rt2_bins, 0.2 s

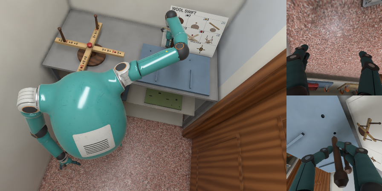R 307 -653 907, -26 -15 -95, 52 -85 0, 6, tips 0 -10 143, 12 13 146, -12 12 145. L -166 299 233, -27 -2 -96, -18 -98 7, 126, tips 0 75 145, 12 -74 147, -12 -74 147. Base. Camera -404 -72 1873, 37 -24 -90, -33 -94 11

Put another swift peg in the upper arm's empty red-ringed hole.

0 126 136 133 128 128 123 255 128 127 129 128 128 129 128 128 129 128 128 128 128 128 128 0 128 128 128 128 128 128 128 128 128 128 128 128
